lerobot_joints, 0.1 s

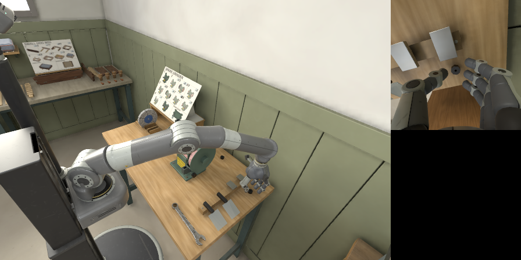R joints 34 62 17 54 -39 79 -24, 713 -327 43, -1 0 -100, 95 -30 -1, 36, tips 0 -31 176, 30 28 178, 0 29 178, -30 29 178. Torso joints 761. Base. Camera 34 -645 882, 52 62 -58, 79 -61 5
{"j1.pos": 34.4, "j2.pos": 62.2, "j3.pos": 17.5, "j4.pos": 53.5, "j5.pos": -39.4, "j6.pos": 78.7, "j7.pos": -24.0, "grip.pos": 24, "thumb_x.pos": 0.0, "thumb_y.pos": -30.6, "thumb_z.pos": 175.8, "index_x.pos": 30.3, "index_y.pos": 28.0, "index_z.pos": 177.6, "middle_x.pos": 0.0, "middle_y.pos": 28.8, "middle_z.pos": 178.3, "ring_x.pos": -30.3, "ring_y.pos": 28.6, "ring_z.pos": 177.9, "t1.pos": 760.7, "forward.pos": 0.0, "left.pos": 0.0, "turn_left.pos": 0.0}

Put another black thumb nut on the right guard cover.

{"j1.pos": 34.4, "j2.pos": 63.0, "j3.pos": 17.6, "j4.pos": 53.9, "j5.pos": -39.2, "j6.pos": 77.3, "j7.pos": -23.5, "grip.pos": 24, "thumb_x.pos": 0.0, "thumb_y.pos": -30.5, "thumb_z.pos": 175.9, "index_x.pos": 30.3, "index_y.pos": 28.1, "index_z.pos": 177.6, "middle_x.pos": 0.0, "middle_y.pos": 29.3, "middle_z.pos": 178.2, "ring_x.pos": -30.3, "ring_y.pos": 28.7, "ring_z.pos": 177.8, "t1.pos": 760.8, "forward.pos": 0.1, "left.pos": 0.0, "turn_left.pos": 0.0}
